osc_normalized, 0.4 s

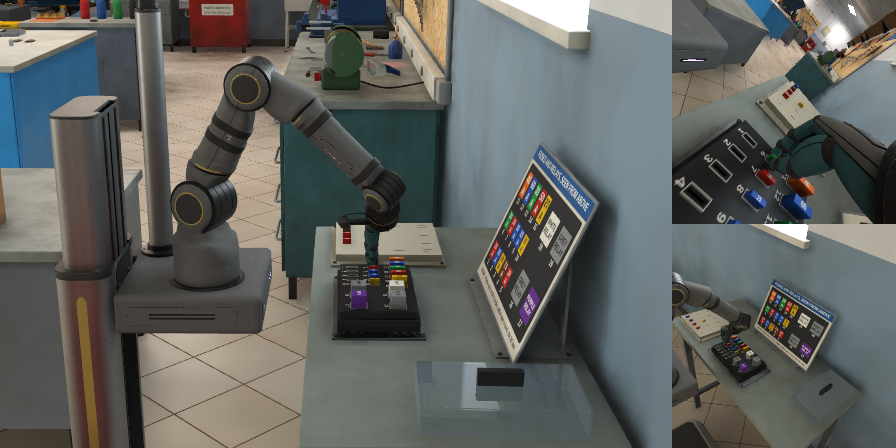R 393 39 36, 1 6 -100, -2 100 6, 0, tips 13 34 105, 20 46 105, 7 46 105. Base. Camera 313 -1685 681, 0 95 -31, 100 0 1

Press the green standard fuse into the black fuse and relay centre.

[0.001, 0.002, 0.019, 0.000, 0.000, 0.000, 1.00, -0.017, -0.133, 0.057, 0.014, 0.060, 0.025, 0.011, 0.056, 0.025, 0.000, 0.000, 0.000]
